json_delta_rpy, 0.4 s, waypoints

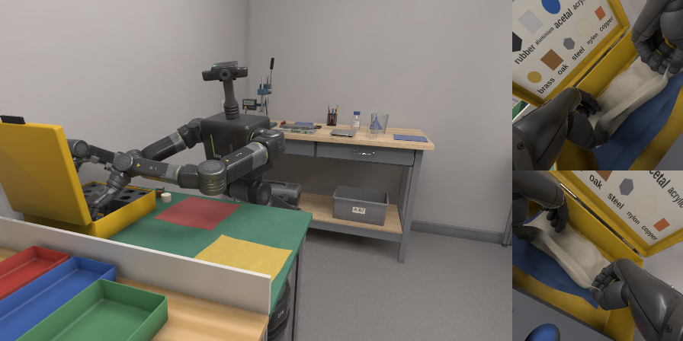R 667 -241 819, -19 -7 -98, 92 35 -20, 0, tips 16 44 122, 20 59 125, 4 58 125, -12 53 121, -28 55 109. L 656 -75 809, 9 -6 -99, -100 -2 -9, 41, tips 15 -19 124, 21 -75 126, 4 -75 125, -13 -75 121, -28 -78 109. Base. Camera 1084 974 1307, -74 -61 -29, -64 77 2

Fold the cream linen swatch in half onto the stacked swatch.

{"right": {"position": {"x": -0.1, "y": 0.1, "z": 0.0}, "thumb": {"thumb_x": 1.4, "thumb_y": 12.2, "thumb_z": -5.1}, "index": {"index_x": 0.2, "index_y": -9.9, "index_z": -3.1}, "middle": {"middle_x": 0.8, "middle_y": -4.8, "middle_z": -2.4}, "ring": {"ring_x": 0.0, "ring_y": 0.4, "ring_z": 0.5}, "little": {"little_x": 0.1, "little_y": 0.4, "little_z": 0.0}}, "left": {"position": {"x": -2.8, "y": -1.0, "z": 11.0}, "rotation": {"roll": 0.2, "pitch": 0.2, "yaw": 0.5}, "grip": 0.38, "thumb": {"thumb_x": 0.5, "thumb_y": -4.3, "thumb_z": -0.5}, "index": {"index_x": 0.0, "index_y": 2.5, "index_z": -0.5}, "middle": {"middle_x": 0.2, "middle_y": 1.0, "middle_z": 0.0}, "ring": {"ring_x": 0.0, "ring_y": 4.2, "ring_z": 0.0}, "little": {"little_x": 1.0, "little_y": 4.4, "little_z": 0.0}}}
